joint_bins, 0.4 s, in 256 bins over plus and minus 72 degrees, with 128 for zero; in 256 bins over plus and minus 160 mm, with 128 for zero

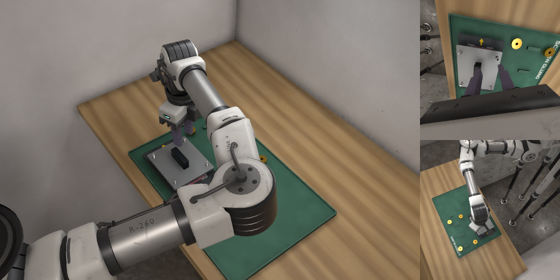R joints 12 99 -90 101 -81 88 -35, 635 320 85, 0 0 -100, 83 56 0, 36. Torso joints 630. Base. Camera 399 -345 819, 29 62 -73, 91 -41 1

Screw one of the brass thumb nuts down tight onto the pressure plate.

112 124 126 103 124 130 58 83 128 128 128 128
